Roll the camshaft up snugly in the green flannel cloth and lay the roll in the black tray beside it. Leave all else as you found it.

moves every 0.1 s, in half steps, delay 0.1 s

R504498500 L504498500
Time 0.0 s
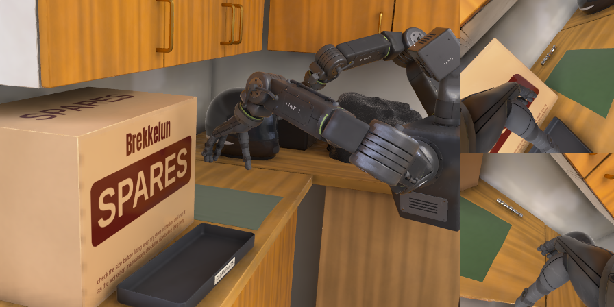C513 R547569647500600500421500561081t513490603i518589604m503590605r489590602l476588586e633515668 L501578554500600500579500439081t513510603i518411604m503410605r489410602l476412586e567552485

hold
L504502500
L506508498502498498500e498514496
L508518498504498498500e498526492
L510528498508498496500e498536490
L512536502510498494500e496546488
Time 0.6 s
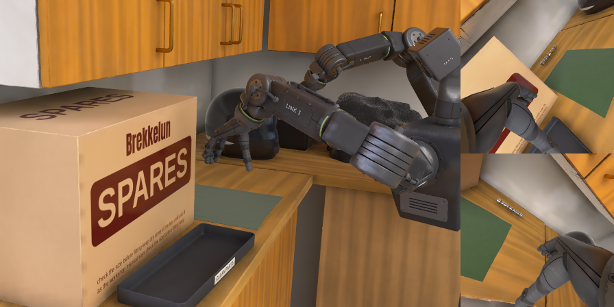C513 R547569647500600500421500561081t513490603i518589604m503590605r489590602l476588586e633515668 L501579554501600501579500439081t513510603i518411604m503410605r489410602l476412586e567554485

L516542507510500492500e492552490
L519546517510502490500e484558495
L523550529510504490500e476564501
L526550543510506492500e472570503
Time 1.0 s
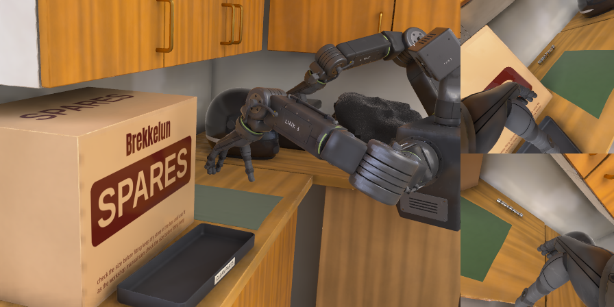C513 R547569647500600500421500561081t513490603i518589604m503590605r489590602l476588586e633515668 L503585554505600507580500439081t513510603i518411604m503410605r489410602l476412586e566562483

L530546557508510494500e464562511
L534540567506514496500e459556517
Re498502498 L539534575504516496500e455548524
Re498500498 L541528577502518498500e453538528
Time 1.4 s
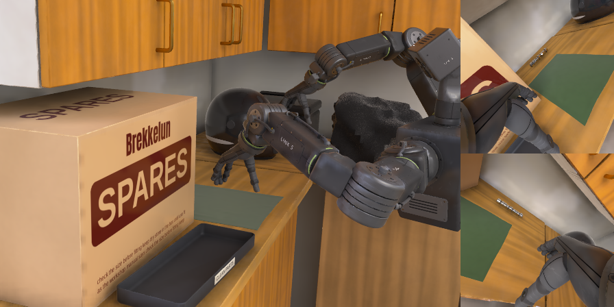C513 R547569647500600500421500561081t513490603i518589604m503590605r489590602l476588586e633515668 L507593563510599511577500436081t513510603i518411604m503410605r489410602l476412586e561572484

Re496498498 L541520577500518502500e453526532
L543514573496520506500e457512532
Re498502500 L542508565494518508500e457504532
L538504557492516510500e463494527
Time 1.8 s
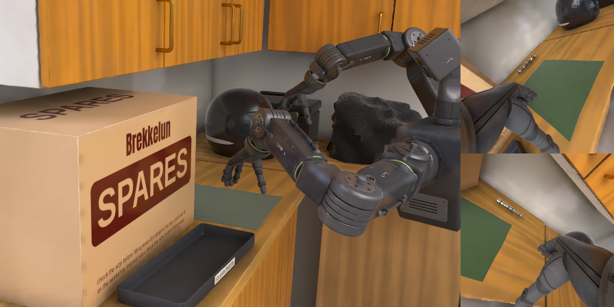C513 R547569647500600500421500561081t513490603i518589604m503590605r489590602l476588586e633515668 L513598575511599510570500428081t513510603i518411604m503410605r489410602l476412586e554577488

L534500545492514510500e467486525
L529498535490512510500e475482521
L525498527490508510500
L521496519492506510500
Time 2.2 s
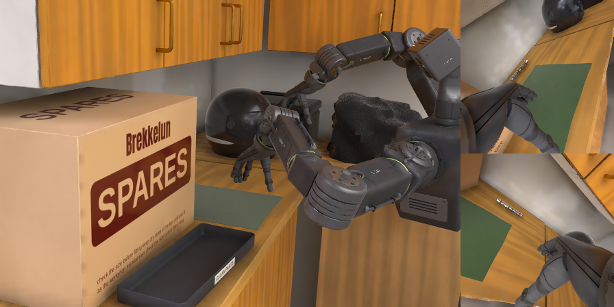C513 R547569647500600500421500561081t513490603i518589604m503590605r489590602l476588586e633515668 L518598583506600505563500423081t513510603i518411604m503410605r489410602l476412586e549576493

L516496513494504508500
L512498508496504506500
L508498504
hold
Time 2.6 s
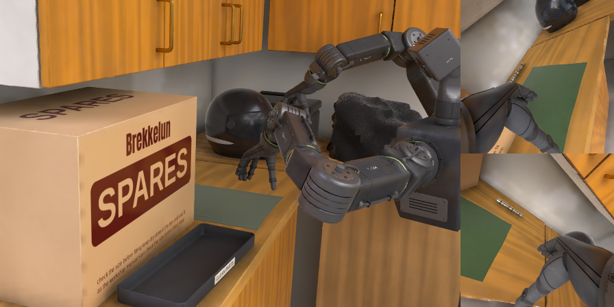C513 R547569647500600500421500561081t513490603i518589604m503590605r489590602l476588586e633515668 L521598586501600500561500421081t513510603i518411604m503410605r489410602l476412586e546574495

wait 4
L504496502
hold
hold
L504498500
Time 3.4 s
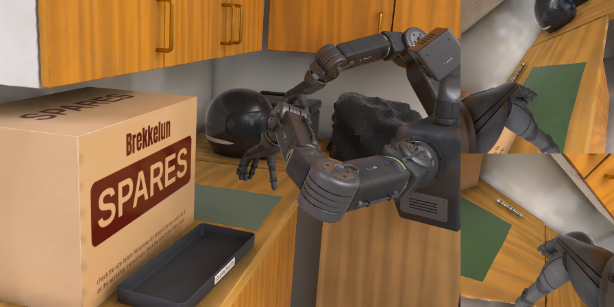C513 R547569647500600500421500561081t513490603i518589604m503590605r489590602l476588586e633515668 L521598586500600500561500420081t513510603i518411604m503410605r489410602l476412586e546574495

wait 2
R502500500498500500500
R502504492488504502500
R497510480470512507500e498506508
R495514462446524510500e500508514
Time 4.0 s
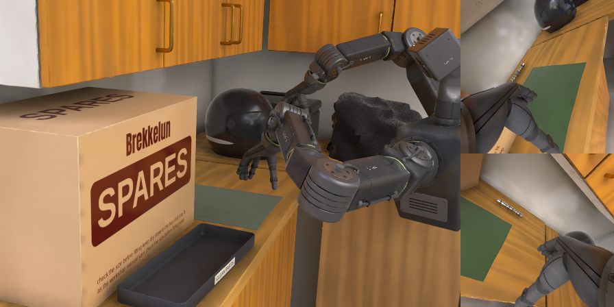C513 R547569646500600497422502562081t513490603i518589604m503590605r489590602l476588586e633516669 L521598586500600500561500421081t513510603i518411604m503410605r489410602l476412586e546574495

R488512444418538513500e503512520
R482502431390554514500e503516530
R471486423364572513500e505522538
R459462429340590508500e508526544
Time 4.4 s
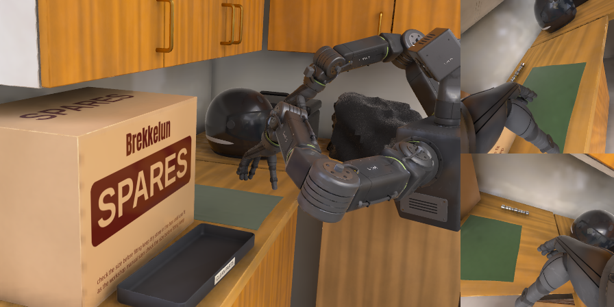C513 R544571638491592462433522570081t513490603i518589604m503590605r489590602l476588586e633517671 L521598586500600500561500421081t513510603i518411604m503410605r489410602l476412586e546574495

R446434450318610500500e510532550
R434410488297626489500e512536554
R423396543281638476500e514542556
R420404607265646466500e516546557
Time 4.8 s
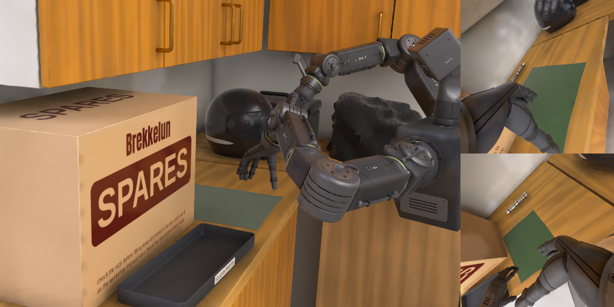C513 R535561626451528417469583546081t513490603i518589604m503590605r489590602l476588586e634521678 L521598586500600500561500421081t513510603i518411604m503410605r489410602l476412586e546574495

R424430669254650457500
R444474720246652455500
R473528749244652457500
R507584756249652463500e522554553
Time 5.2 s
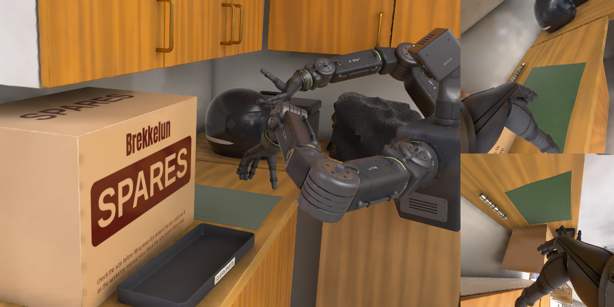C513 R520546650404473493483576437081t513490603i518589604m503590605r489590602l476588586e637528687 L521598586500600500561500420081t513510603i518411604m503410605r489410602l476412586e546574495

R545630741261652470500e522552549
R577660707279654478500e524548543
R602674666301652481500e523544537
R618672622327648482500e521540531
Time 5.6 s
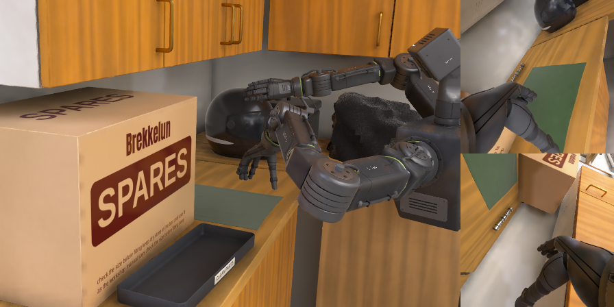C513 R524564691437544564424479439081t513490603i518589604m503590605r489590602l476588586e641536695 L521598586500600500561500421081t513510603i518411604m503410605r489410602l476412586e546574495

R623658584355638481500e519536525
R618636550383624480500e515530519
R603610526409604481500e511526516
R584582511435582482500e506520512
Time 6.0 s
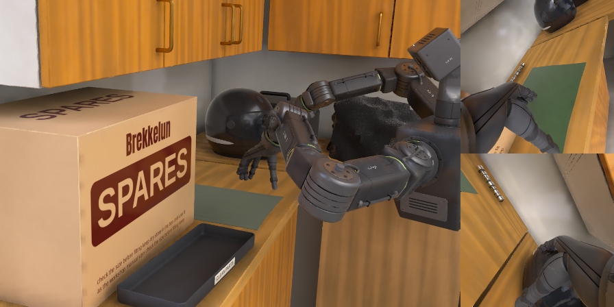C513 R544592708485595529410475536081t513490603i518589604m503590605r489590602l476588586e645543700 L521598586500600500561500420081t513510603i518411604m503410605r489410602l476412586e546574495

R560554504457556486500e504514508
R536530501476534491500e500506502
hold
hold
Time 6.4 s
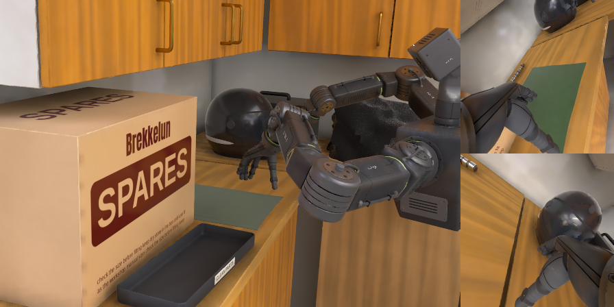C513 R555604708499600502430498571081t513490603i518589604m503590605r489590602l476588586e647545702 L521598586500600500561500420081t513510603i518411604m503410605r489410602l476412586e546574495

hold
R504498500
hold
B501500501
B504503509
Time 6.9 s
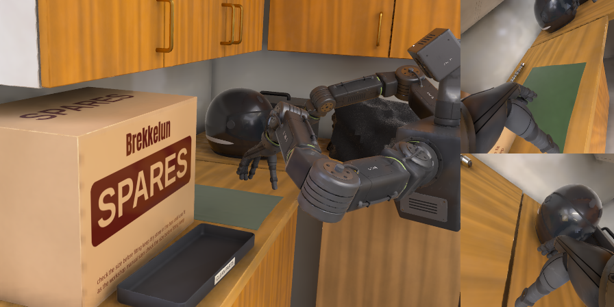C513 R556604708500600500432500573081t513490603i518589604m503590605r489590602l476588586e647545702 L521598586500600500561500420081t513510603i518411604m503410605r489410602l476412586e546574495

B509507523
R498500498 B515511538
B521515552
B525519562
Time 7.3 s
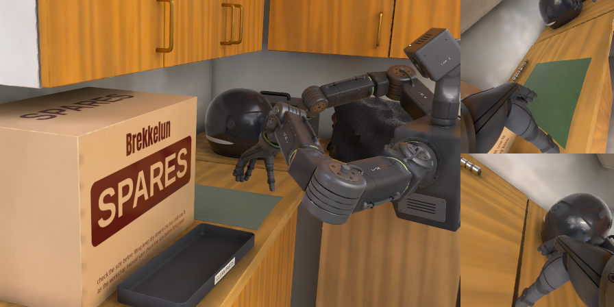C513 R541604701499600500426500567081t513490603i518589604m503590605r489590602l476588586e627545701 L516598576500600500567500426081t513510603i518411604m503410605r489410602l476412586e548574486

B528522570
B529524574
B529524575
B528522572
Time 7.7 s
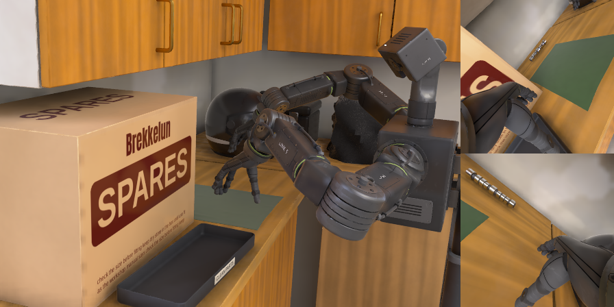C513 R508604680500600500415500553081t513490603i518589604m503590605r489590602l476588586e598545697 L506598553500600500579500438081t513510603i518411604m503410605r489410602l476412586e553574471

B525520565
R504498502500500500500 B522517554
B517513542
B511508527
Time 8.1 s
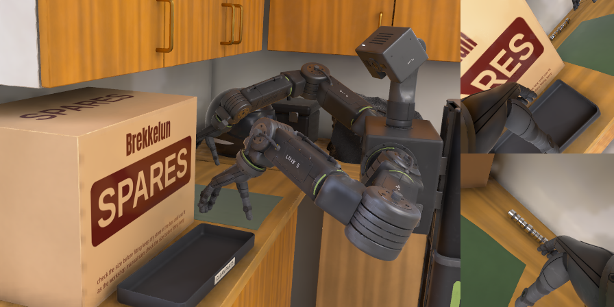C513 R476604649500600500406500535081t513490603i518589604m503590605r489590602l476588586e558545683 L499598524500600500590500456081t513510603i518411604m503410605r489410602l476412586e563574453

B504503512
hold
hold
R502500502
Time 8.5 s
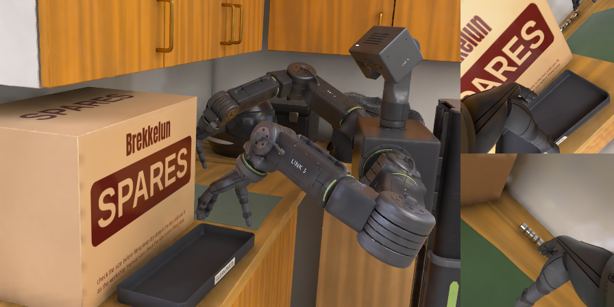C513 R472604643500600500405500532081t513490603i518589604m503590605r489590602l476588586e555545681 L500598519500600500591500459081t513510603i518411604m503410605r489410602l476412586e565574451

hold
hold
hold
hold
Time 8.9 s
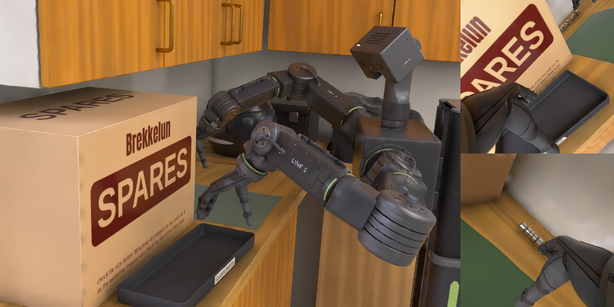C513 R472604644500600500405500532081t513490603i518589604m503590605r489590602l476588586e555545681 L499598519500600500591500459081t513510603i518411604m503410605r489410602l476412586e565574452

hold
Rr500499500
Ri501500500m501500500r500483501l501493503
Ri502500500r501456489l503469505
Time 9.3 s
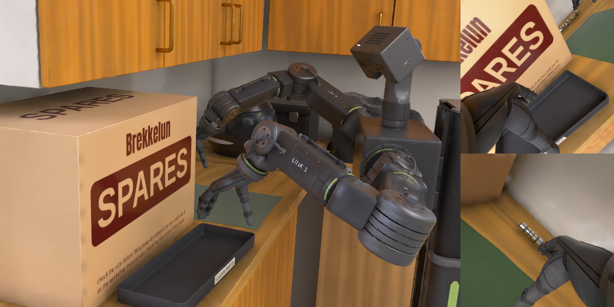C513 R472604644500600500405500532081t513490603i518589604m503590605r489590602l476588586e555545681 L500598520500600500591500459081t513510603i518411604m503410605r489410602l476412586e565574452

Rm502500500r502447464l506449488
Rr502464455l505455464
Rr501488467l505479461
Rl501497477
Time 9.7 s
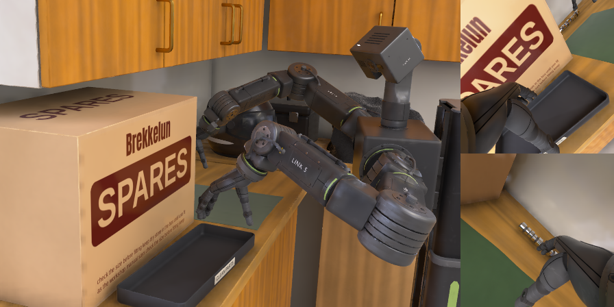C513 R472604644500600500405500532081t513490603i520589604m505590605r491534570l482536574e555545681 L500598520500600500591500459081t513510603i518411604m503410605r489410602l476412586e565574452

hold
R496500502t500502501i500494501m500497500r500501498l500500498
R470498513t500508501i500492501m500492500
R439498526t500510501i500493501m500490500l500500499
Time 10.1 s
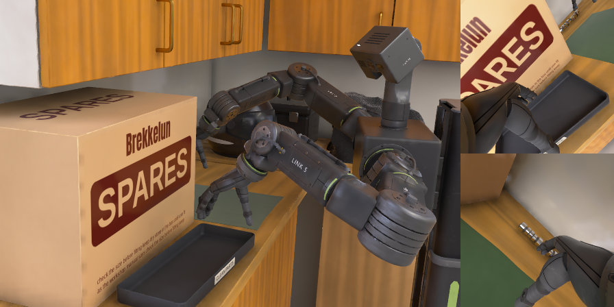C513 R472604644500600500405500532081t513490603i520587605m505589605r491533556l482533551e555545681 L500598520500600500591500459081t513510603i518411604m503410605r489410602l476412586e565574452

R413496535t500505501i500495500m500495500
R401498540m500496500
R397496542t500499500e442532450
R397496542t500499499e440536442
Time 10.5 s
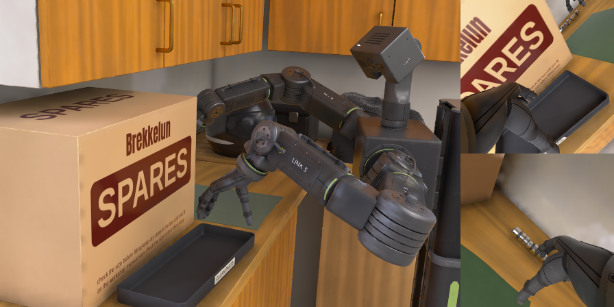C513 R460604648501600500405501532069t513498605i520579605m505580605r491534555l482533550e549549677 L499598520500600500591500459081t513510603i518411604m503410605r489410602l476412586e565574452

R397494542t500501499e435542430
R403496539t500501500i500499500m500499500
R431498530t500509502i500495501m500495500r500500499l500500498
Rt500502500i500499500m500499500r500499500l500500499
